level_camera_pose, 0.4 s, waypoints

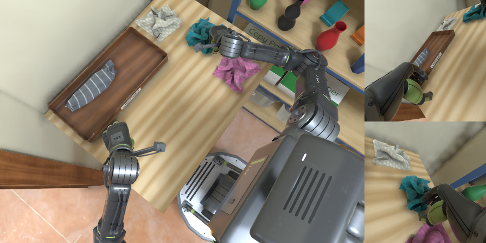R 132 881 540, -1 100 7, -10 -7 99, 29, tips 15 25 124, 21 69 125, 4 69 125, -13 70 122, -28 72 109. L -170 793 150, -3 100 5, 40 6 -91, 35, tips 15 -22 125, 21 -72 126, 4 -72 125, -12 -72 122, -27 -74 109. Base. Camera 933, 1 97 25, 100 -1 0
R533720385499600507490493599029t500500500i500500500m500500500r500500500l500500500 L458698288497600505540506409035t500500500i500500500m500500500r500500500l500500500 B500500500

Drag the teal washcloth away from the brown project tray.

R534728385499600507490493599029t500499500l500501500 L458698288497600505540506409034t500501500
